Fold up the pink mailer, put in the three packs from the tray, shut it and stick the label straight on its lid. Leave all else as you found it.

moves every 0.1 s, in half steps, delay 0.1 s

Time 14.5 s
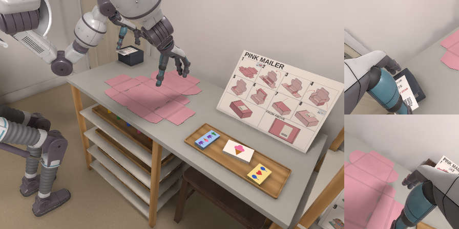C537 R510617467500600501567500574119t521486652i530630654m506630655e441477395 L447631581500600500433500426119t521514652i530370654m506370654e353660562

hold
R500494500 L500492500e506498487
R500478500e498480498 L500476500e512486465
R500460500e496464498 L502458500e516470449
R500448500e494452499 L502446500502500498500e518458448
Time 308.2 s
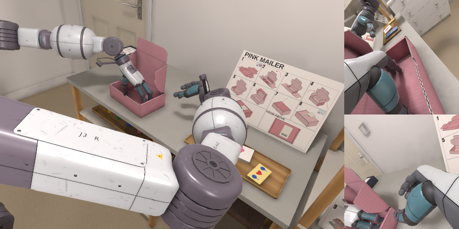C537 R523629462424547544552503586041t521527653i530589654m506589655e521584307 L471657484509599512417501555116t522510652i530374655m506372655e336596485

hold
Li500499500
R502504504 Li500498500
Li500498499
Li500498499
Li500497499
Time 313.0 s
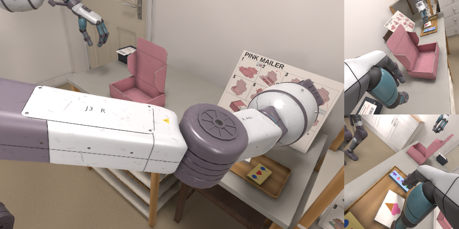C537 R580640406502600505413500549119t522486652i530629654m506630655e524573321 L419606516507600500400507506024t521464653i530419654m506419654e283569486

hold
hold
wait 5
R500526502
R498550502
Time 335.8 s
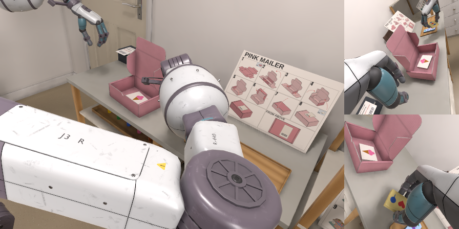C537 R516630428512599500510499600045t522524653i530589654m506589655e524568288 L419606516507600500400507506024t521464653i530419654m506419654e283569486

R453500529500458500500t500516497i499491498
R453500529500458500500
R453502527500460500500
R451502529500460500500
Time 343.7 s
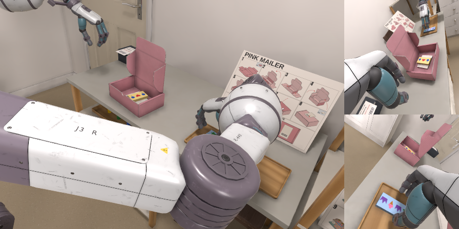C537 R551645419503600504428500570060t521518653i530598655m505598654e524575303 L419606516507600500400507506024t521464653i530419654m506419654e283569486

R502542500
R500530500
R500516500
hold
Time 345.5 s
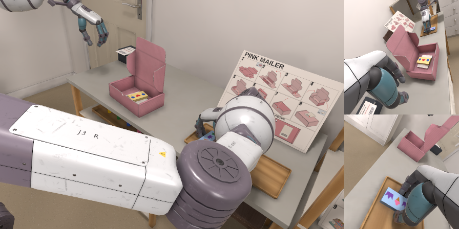C537 R551654420503600504429499570044t521524653i530588655m506589654e523579304 L419606516507600500400507506024t521464653i530419654m506419654e283569486

Rt501514498i500493498m500495499
Rt501517497i500490498m500494499
Rt501515497
Rt501515497i500490498
Rm500494498
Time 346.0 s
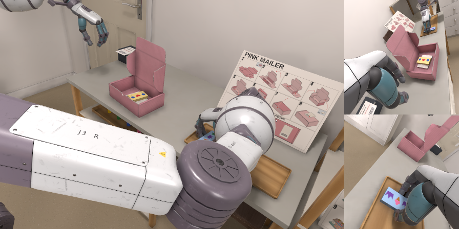C537 R551655420503600504429500570040t522528653i530588654m506588655e523579304 L419606516507600500400507506024t521464653i530419654m506419654e283569486

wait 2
R502470500
R500440502
R491412505e509462489
R475412509500502498500e508462483
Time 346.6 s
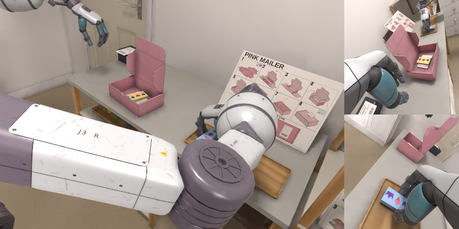C537 R551649420504600504429500570039t522528653i530588654m505587654e523577303 L419606516507600500400507506024t521464653i530419654m506419654e283569486

R447426522502504498500e506470483
R418452531502506498500e502484482
R405468538502506498500e501490488
R401474539502508498500e501492494
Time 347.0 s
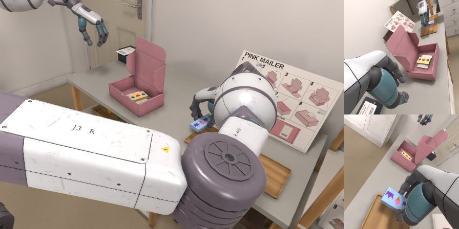C537 R541634424505600505430500572039t522528653i530588654m505587654e524571300 L419606516507600500400507506024t521464653i530419654m506419654e283569486

R399482539504508498500e502492502
R397486539504508498500
R397494537504506498500
R397498539504506498500
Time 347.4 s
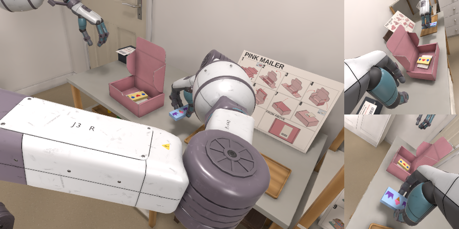C537 R521630432508600506435501576039t522528653i530588654m505587654e525569300 L419606516507600500400507506024t521464653i530419654m506419654e283569486

R399500539504508496500
R399500541502508496500e500504534
R402500545502506498500e501500548
R407500554e499504560
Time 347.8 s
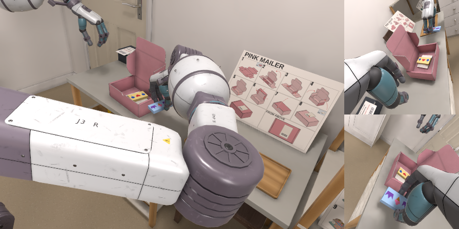C537 R500630440511599507439501579039t522528653i530588654m505587654e525571305 L419606516507600500400507506024t521464653i530419654m506419654e283569486

R417502561502502500500e496508568
R424502568
R430502571
R430502571
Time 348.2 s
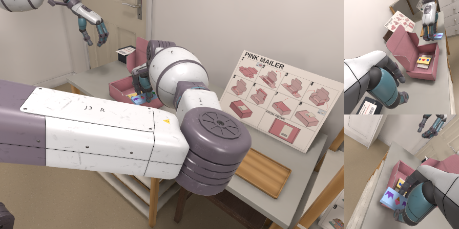C537 R482630452511599507441501580039t522528653i530588654m505587654e524572320 L419606516507600500400507506024t521464653i530419654m506419654e283569486

R434502573e483508585
R445504574
R471510577
R498518576
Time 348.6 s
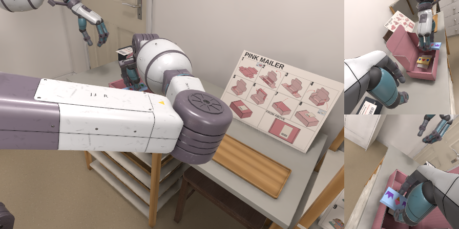C537 R469631467511599507440501580039t522528653i530588654m505587654e521574338 L419606516507600500400507506024t521464653i530419654m506419654e283569486

R515532568
R518544554
R514556534e483522524
R510560515e489522509
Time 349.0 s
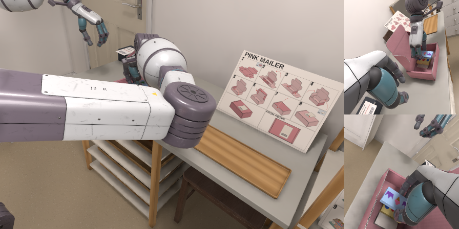C537 R470637481511599507440501580039t522528653i530588654m505587654e516579350 L419606516507600500400507506024t521464653i530419654m506419654e283569486

R504550502
R502538498
R502516500
R500508498
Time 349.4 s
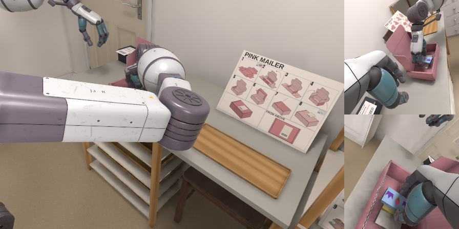C537 R471647484511599508440500580039t522528653i530588654m505587654e514583352 L419606516507600500400507506024t521464653i530419654m506419654e283569486

hold
hold
hold
Rt500511498i499493499m501496499
Rt500504500i500498500m500498500
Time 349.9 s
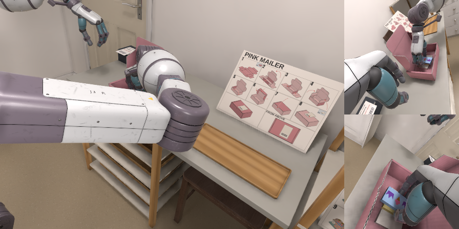C537 R471648483511599508440500580039t522528653i530587654m505587654e514583351 L419606516507600500400507506024t521464653i530419654m506419654e283569486

Rt500499500i501500500m500501500
Ri501500500
Ri500501500
Rt500499500m500501500
Rt500497500i500503500m500503500
Rt500493500i500507500m500508500
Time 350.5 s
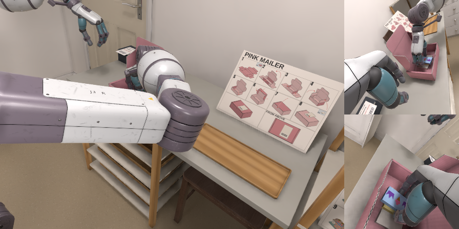C537 R471648483511599508440500580044t521525653i530589655m506589655e514583351 L419606516507600500400507506024t521464653i530419654m506419654e283569486

Ri500508500
Ri499505500
hold
hold
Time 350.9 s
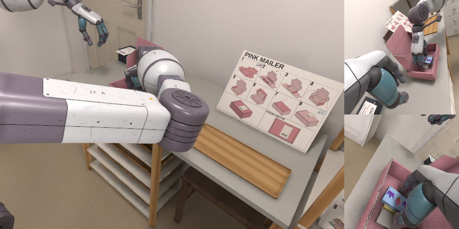C537 R471648483511599508440500580058t521519653i530597655m506597655e514583351 L419606516507600500400507506024t521464653i530419654m506419654e283569486

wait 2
R500468502t500498500i500502500m500503500
R500436498t500494500i500506500m500506500
R502412482500496500500t500491500i500509500m500509500e520456482
R502418460500494500500t500489500i500511500m500510500e524458466
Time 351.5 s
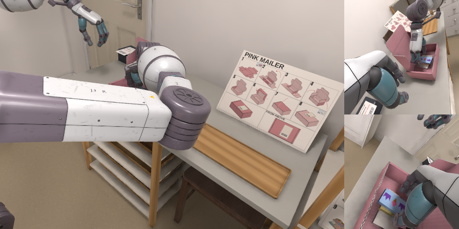C537 R471642483511599508440500580063t521517653i529600655m505600655e514581351 L419606516507600500400507506024t521464653i530419654m506419654e283569486

R510436431502492502500t500489500i500511500m500511500e529470437
R520462408502490504500t500489500i500511500m500511500e532484409
R542482398503496508500t501489500i500510500m500511500e530496391
R561488406505504511500t500489500i500510500m500511500e525500382
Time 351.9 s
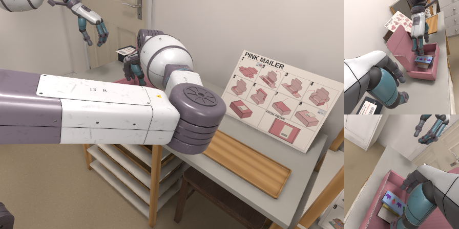C537 R473629471510599510436499577090t521503653i530614655m505613655e520574339 L419606516507600500400507506024t521464653i530419654m506419654e283569486

R576494414506512515500e517502379
R582498419506516517500e511502383
R582498431506520521500e504506392
R576500446508522523500e500506407
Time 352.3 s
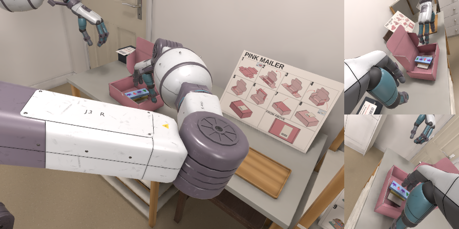C537 R487626453502599515442489581111t521492653i530624655m505624655e524574314 L419606516507600500400507506024t521464653i530419654m506419654e283569486

R566502467507524527500
R556504484507526529500
R547504497507526529500
R542504503509526529500
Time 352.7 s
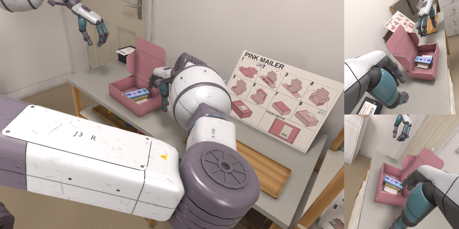C537 R500626445486597521459475588112t521492653i530624655m505624655e523576299 L419606516507600500400507506024t521464653i530419654m506419654e283569486

R540506506509526529500
R538506506507526529500 L502498498498498500500
R538506504507526527500 L517488494496492496500
R538506504509524527500 L536476488493482489500e506494503
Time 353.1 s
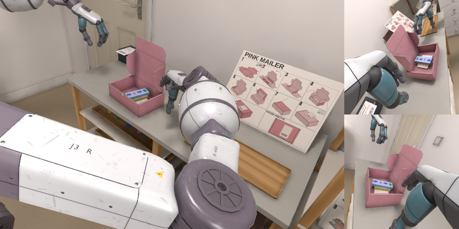C537 R508627446471591530482464592112t521492653i530624655m505624655e522581294 L419606516507600500400507505024t521464653i530419654m506419654e283569486

R538506504509524529500 L550466481491476487500
R538506506507526529500 L559462478490472485500
R535508510505526529500 L563460475488470483500
R535510514505526529500e494516497 L561460477488468483500
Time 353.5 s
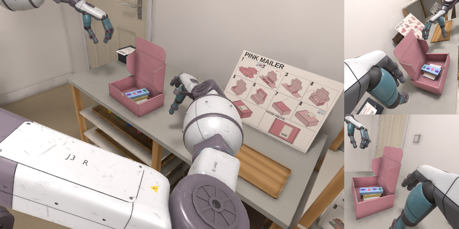C537 R515627448459582541507458591112t521492653i530624655m505624655e520585291 L429600512515599495402515489024t521464653i530419654m506419654e286568487

R534510522505526529500e495514506 L561458477488468483500
R533514526501526528500 L563460477488468483500
R532516536499526530500 L571462474488470483500
R532516542497526530500 L579466475488470485500
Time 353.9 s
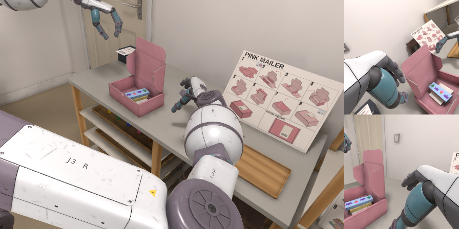C537 R522629452451571550532461586112t521492653i530624655m505624655e519588292 L442591507529595492409524466024t521464653i530419654m506419654e292569489

R531518548495524530500 L591472478487472489500e577512517
R533520550495524530500 L599476481485474492500e593512516
R530522552495524530500 L602482483485478494500e601514513
R530520552493526529500 L602484483487480494500e604512510
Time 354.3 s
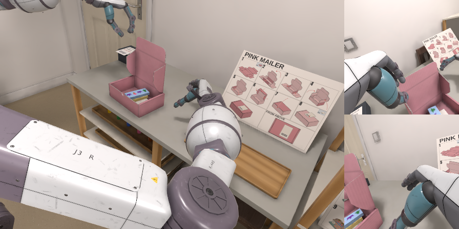C537 R528632462445561557553473580112t521492653i530624655m505624655e519590300 L460585502538592489420527446024t521464653i530419654m506419654e307572492

R528520551493526529500 L600488483489480495500e602512505
R524520555493524527500 L590494484489480495500e595512500
R509528563493522525500 L560520489492486497500
R491534578496520522500 L529540495
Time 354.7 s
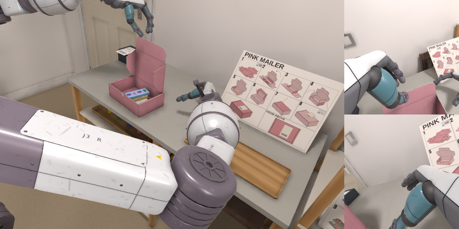C537 R534636473443552564570490570112t521492653i530624655m505624655e520587311 L481582499543589485430523433024t521464653i530419654m506419654e328574493

R465540583496512514500 L506538501500498498500
R442540584
R433534577 L498502500
R430534569 L498498500500500500500
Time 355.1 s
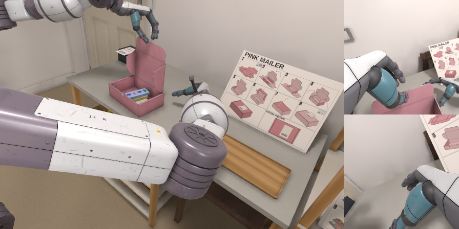C537 R529643489443546568577501564112t521492653i530624655m505624655e519587328 L485588498545588485432523430024t522464653i530419654m506419654e331578492

R435528559 L500500500
R434524553
R438518549
R445518544e485478559
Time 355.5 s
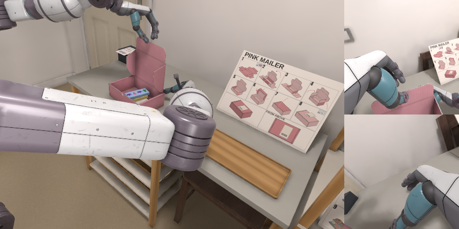C537 R515649502443547568577500564112t521492653i530624655m505624655e516585342 L485588498545588485432523430024t522464653i530419654m506419654e331578492

R467510527e490488537
R487504509e496494514
R500500500e500496502
Re500498500
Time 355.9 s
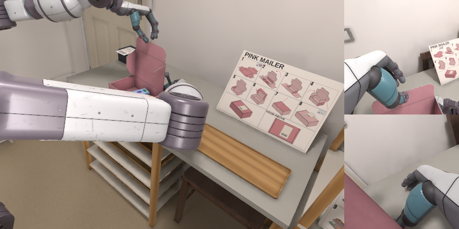C537 R507651508443547568577500564112t521492653i530624655m505624655e514582350 L485588498545588485432523430024t522464653i530419654m506419654e331578492

hold
hold
hold
hold
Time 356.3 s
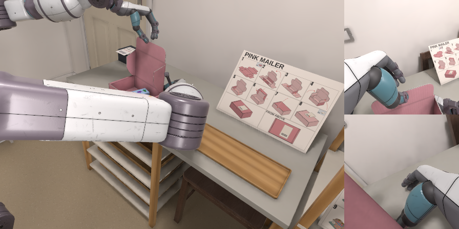C537 R507651508443547568577500564112t521492653i530624655m505624655e514582350 L485588498545588485432523430024t522464653i530419654m506419654e331578492

hold
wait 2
R490500497 L498514498
R481500494 L498528496
R477500493 L498536498
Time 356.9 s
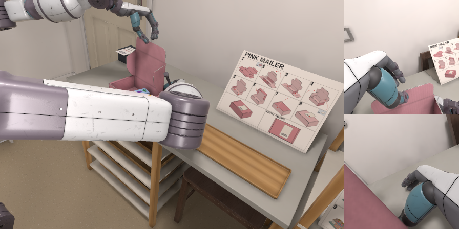C537 R506651508443547568577500564112t521492653i530624655m505624655e515582350 L485589498545588485432523430024t522464653i530419654m506419654e331578492

R476500495 L498534500
R486500496 L500524500
R494500497500500500500
hold
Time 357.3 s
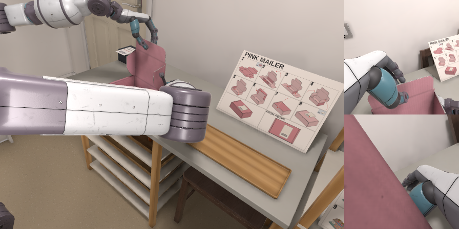C537 R502652507444547568577500564112t521492653i530624655m505624655e515578351 L484595498545588485432523430024t522464653i530419654m506419654e329582491

R500500500
Lt500499500m500501500
Lt500496500i500504500m500505500
hold
Lt500496500m500505500
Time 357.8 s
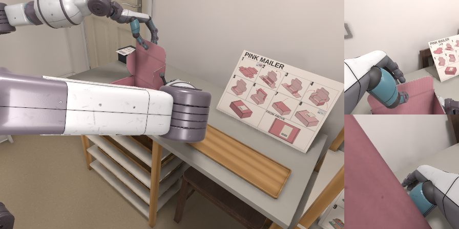C537 R502652507444547568577500564112t521492653i530624655m505624655e515578351 L484595497545588485432523430022t522463653i530420654m506421654e330582491

Lt500497500i500504500m500505500
Lt500497500m500505500
Lt500497500i500504500m500505500
Lt500497500i500504500m500505500
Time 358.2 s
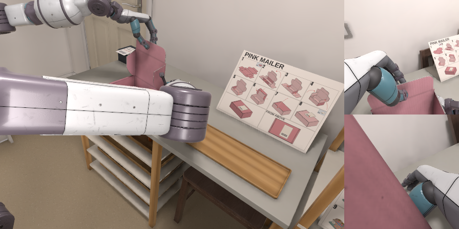C537 R502652507444547568577500564112t521492653i530624655m505624655e515578351 L484595497545588485432523430012t522459653i530425654m506428654e330582491

Lt499497500i500504500m500505500
Lt499497500i500504500m500505500
Lt500497500i500504500
Lt500496500i500504500
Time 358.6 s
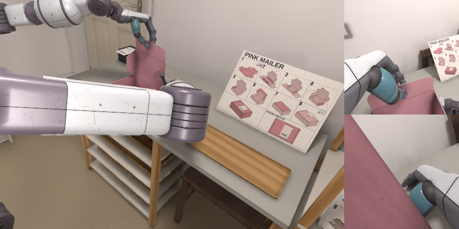C537 R502652507444547568577500564112t521492653i530624655m505624655e515578351 L484595497545588485432523430003t521455653i530430654m506434655e330582491

Lt500501500i500505500m500500499
Lt501495499i500503499m500503499
Lt502483494i500509496m501506497
Lt503472489i499515493m501509496
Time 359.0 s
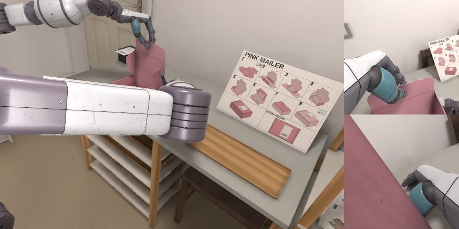C537 R502652507444547568577500564112t521492653i530624655m505624655e515578351 L484595497545588485432523430001t521455653i530433655m506435654e330582491

Lt503471488i499517492m501510495
Li499518492m500511495
hold
hold
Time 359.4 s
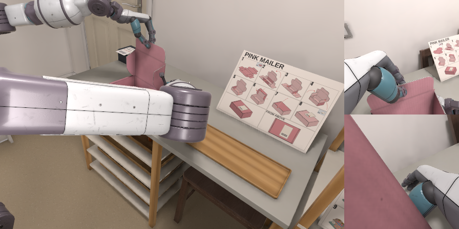C537 R502652507444547568577500564112t521492653i530624655m505624655e515578351 L485595497545588485432523430000t521452653i528434654m505436654e330582491

hold
hold
L498500500502500498500
L494504495509500491500
L491508491516500484500e471522493
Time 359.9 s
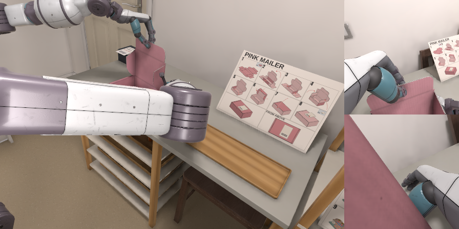C537 R502652507444547568577500564112t521492653i530624655m505624655e515578351 L484595497545588487432524431000t521452653i527434654m505436654e329582491

L487512487521500478500
L487516487525500477500
L487518487525500475500
Rt501499500 L487522487525500475500
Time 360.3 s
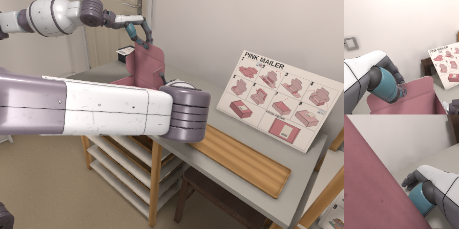C537 R502651506444547568577500564111t521493654i530624655m505624655e515578351 L482595495558581500437545436000t521452652i527433654m505436654e322588489

L488524485527500475500
L486526484527498475500e468580460
L486528484525498473500e469586452
Rt500499499 L488532485525500473500
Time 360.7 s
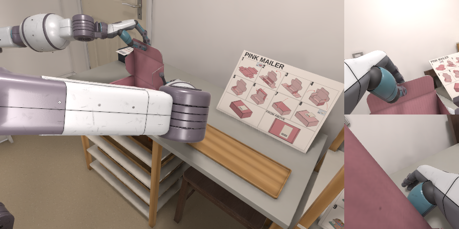C537 R502651506444547568577500564111t521493654i530624655m505624655e515578351 L479596492572568514448566447000t521450652i527431655m505436655e315601483

L488536485527500475500
Rt500498499 L488542485527500475500
L491546487525500473500
L493550489525500473500
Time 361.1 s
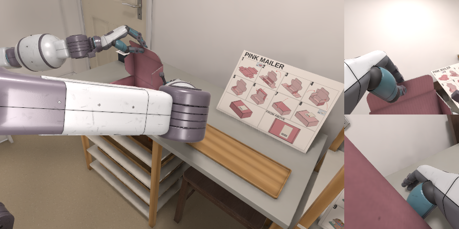C537 R502651506444547568577500564109t522494654i530624655m505624655e515578351 L476599489583550525462584461000t522448651i527430655m504434655e310620471

Rt500495499 L497552492523498476500e524638358
Rt499495499 L500548496523498478500e544632340
L504544498518500480500
L502542498514500485500
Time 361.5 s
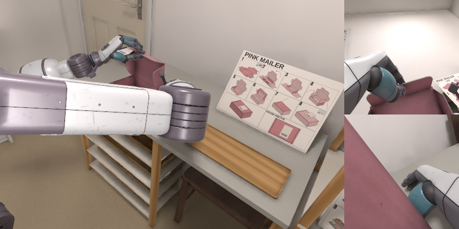C537 R502651507444547568577500564112t522492653i530624655m505624655e515578351 L475604488590530531477595477000t521449652i527432654m504432656e313645445

L502540498511498487500
L502532500509498491500t504474488i502517492
L504526502
hold
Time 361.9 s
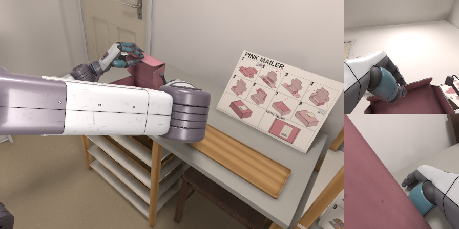C537 R502651506444547568577500564112t521492653i530624655m505624655e515578351 L475609487592519534485598486000t521451652i529434654m504431656e331662411

hold
hold
Lt505472488i499515494
L502514498496500502500t502485495i499508497m502508497
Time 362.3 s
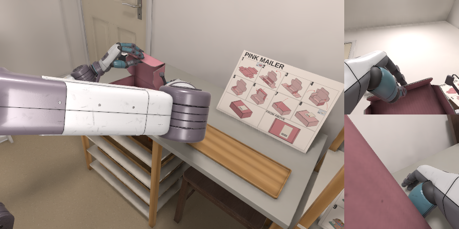C537 R502651506444547568577500564112t521492653i530624655m505624655e515578351 L475609488592519535485598486000t521451652i530434654m504431656e333663408

L501518494496498502500t499500500i499500500m500501500
Rt500498499 L501522492t500501500i500499500m499500500
L504526496m499500500
L508528501t501500500
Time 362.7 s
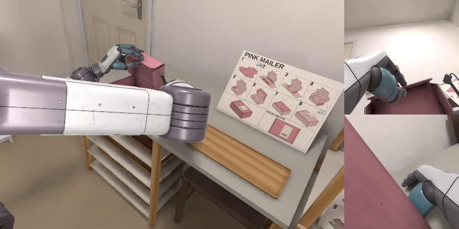C537 R502651507444547568577500564111t521493653i530624655m505624655e515578351 L474611487591519536485598485004t520453653i530432654m503426658e333664405

L509530505t501500499i500500499m501503498
L508528505t501504499i500496499m501502497
Rt499496499 L506524503t501509499i500490499m502497497
Lt501510500i499488500m502500496
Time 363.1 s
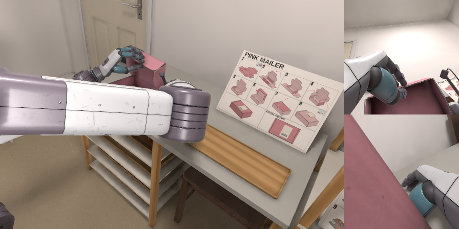C537 R502651507444547568577500564111t522493653i530624655m505624655e515578351 L475615487592519536486598485013t521456652i530428654m503416659e336665401

Rt499495499 L504512502t500505501i499490500m503506494
Li499495501m503511493
Li500502501m502513494
Li500504501m501514495
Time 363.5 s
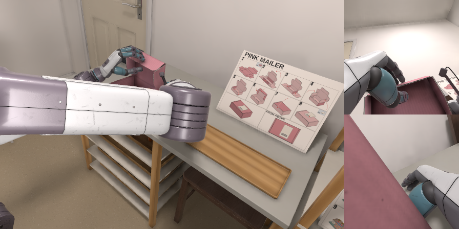C537 R502651507444547568577500564113t521491653i530624655m505624655e515578351 L475616487592519535486598485027t521463653i529417654m506413655e337665400

Lm500514495
Rt500498499 Lm500516495
Lt500505500i500496500m500511496
L504512500t500509500i500492499m501507496
L504516500t500511500i500489500m501502497
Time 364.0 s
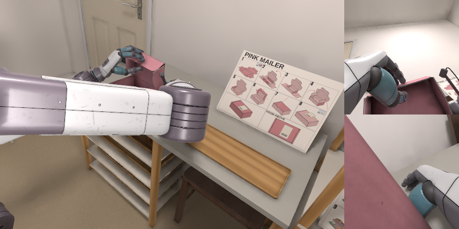C537 R502651507444547568577500564111t521493653i530624655m505624655e515578351 L475615487592519535486598486025t521464653i530420655m506415654e336665400

L504516500t500511500i500489500m500498498
L502516500t500511500i500489500m500495499
L502514500m499495499
Rt500496500 L502512500m499497500
